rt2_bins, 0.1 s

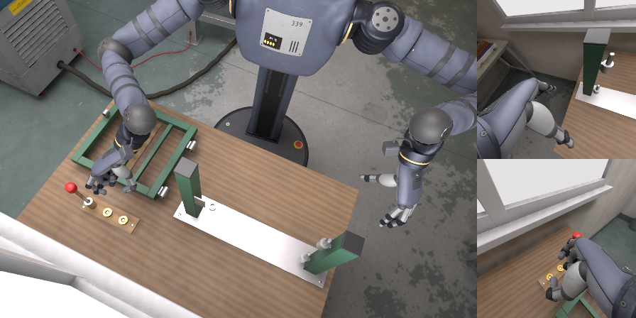R 624 -292 175, 45 26 -85, 40 -91 -6, 24, tips 16 20 107, 17 74 107, 6 44 73, -10 40 65, -21 39 58. L 466 326 256, 2 -33 -94, -78 -60 19, 96, tips 15 12 123, 21 -106 124, 4 -106 125, -13 -107 122, -28 -104 102. Base. Camera 816 46 966, -44 -8 -89, -29 95 6

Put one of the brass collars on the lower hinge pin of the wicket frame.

0 134 126 111 124 130 120 178 128 128 128 128 128 128 128 128 128 128 128 128 128 128 128 122 132 118 140 136 114 0 128 128 128 128 128 128 128 128 128 128 128 128 128 128 128 128 128 128
